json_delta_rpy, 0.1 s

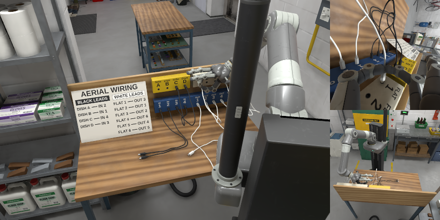R 622 284 223, -28 75 -60, -30 52 80, 0, tips 0 -14 158, 30 112 167, 0 9 161, -30 111 167. Base. Camera -557 218 944, 78 18 -59, 20 -98 -4

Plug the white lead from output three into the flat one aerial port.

{"arm": {"position": {"x": 1.9, "y": 1.4, "z": -0.2}, "index": {"index_x": 0.0, "index_y": -0.9, "index_z": 0.9}}}
